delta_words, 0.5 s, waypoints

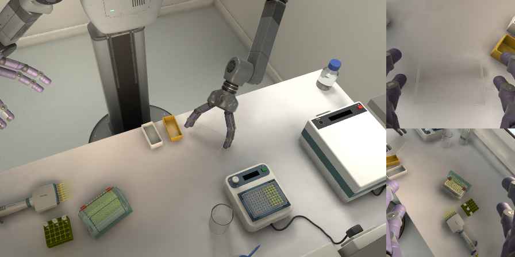R -412 736 591, 70 63 -34, -21 -27 -94, 151, tips 22 -87 176, 22 87 176, -22 87 176, -22 -87 176. L 123 1074 733, -36 72 -59, -85 0 52, 148, tips 22 84 176, 22 -84 176, -22 -84 176, -22 84 176. Camera 1123, 5 82 57, 100 -6 0

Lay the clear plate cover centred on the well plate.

R near 1 L down 14 away 1 ccw 1 close 7t500496500i500505501m500506501r500495501
